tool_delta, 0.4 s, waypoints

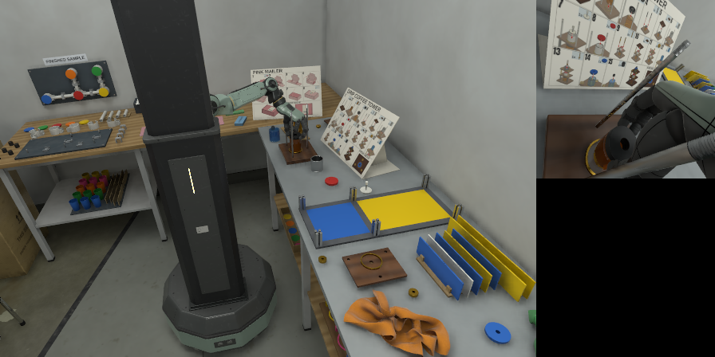R 79 775 1582, -1 100 -1, 88 1 -47, 49, tips 19 21 148, 31 87 150, 8 89 150, -13 51 67. Base. Camera 885, -4 54 84, 100 7 0

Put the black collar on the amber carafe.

R498498501500500500485t501513498i498494499m500493499r500500500 B500500500
